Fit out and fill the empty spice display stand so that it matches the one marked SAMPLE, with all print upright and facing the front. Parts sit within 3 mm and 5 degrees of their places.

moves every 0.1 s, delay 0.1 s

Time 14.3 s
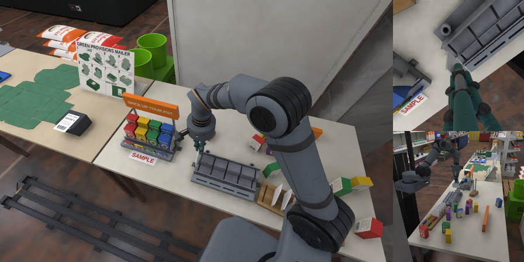C554 R507666342500600500594500466009e538561304

R503505502
R502504502
R503504502
R503504501
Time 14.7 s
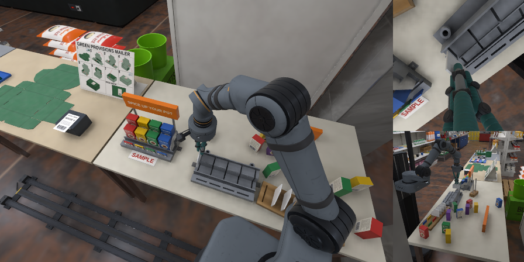C554 R508668343500600500594500466009e539562304

R501504500
R500504500
R500505500
R500505501
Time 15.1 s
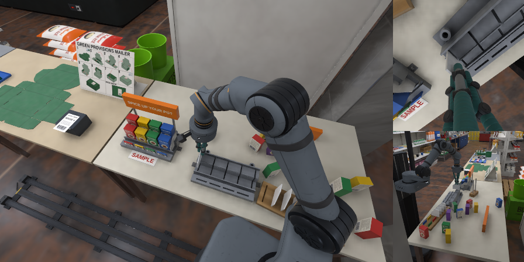C554 R508670343500600500594500466009e538563305

R500505501
R500506500
R500506500501501500500
R500506500
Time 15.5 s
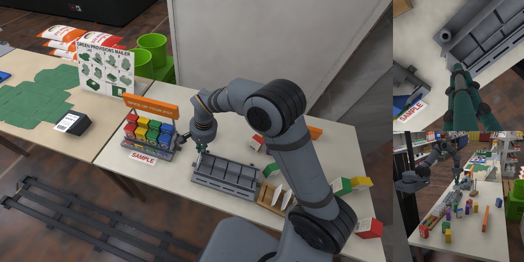C554 R508672343500600500594500465009e538564306

R500505500
R501506500
R501506500501500500500
R500506500
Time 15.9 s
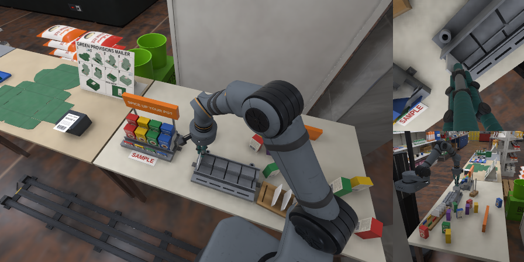C554 R508675343500600501594501465009e537565306

R500505500
R500505501
R500506501
R500506500
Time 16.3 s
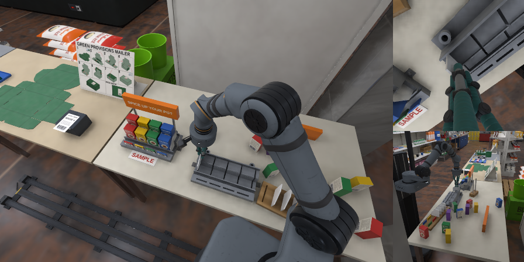C554 R508677343500600501594501465009e537566307

R500505500
R500505500
R500506500
R500506500
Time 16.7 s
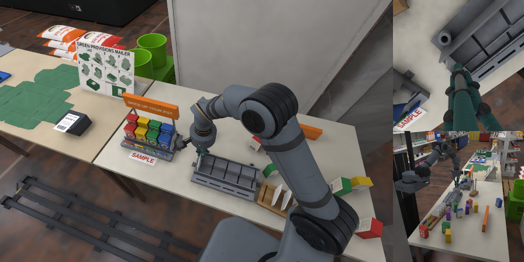C554 R508679343500600502594501465009e536568307

R500506500
R500506500499500500500
R500506500
R500506500
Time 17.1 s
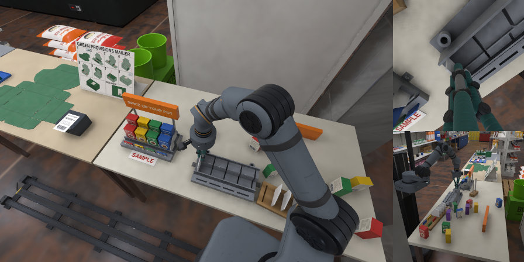C554 R508682343500600501594500465009e536569309

R500505500
hold
hold
R500500500500500500515
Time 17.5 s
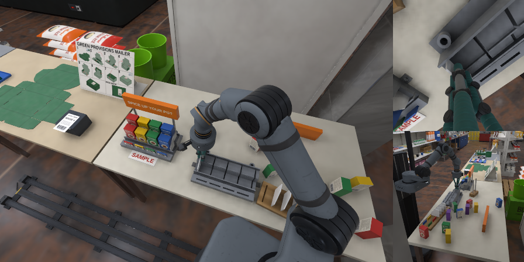C554 R508683343500600501594500465009e535570309

hold
hold
hold
hold
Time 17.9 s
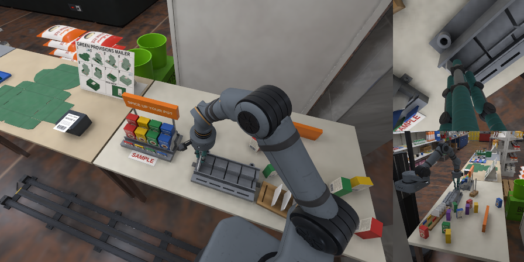C554 R508683343500600501594500465024e535570309

hold
hold
R500492500
R500483500
